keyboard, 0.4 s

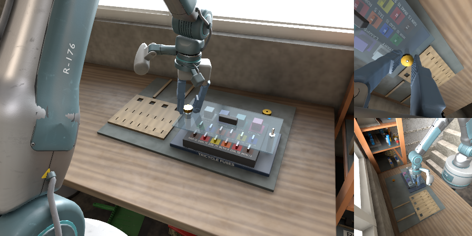R 1 462 660, -11 99 0, -99 -11 -4, 26. Base. Camera 559, -2 60 80, 100 4 0

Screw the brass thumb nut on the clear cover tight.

> d5 w9 e45 x26
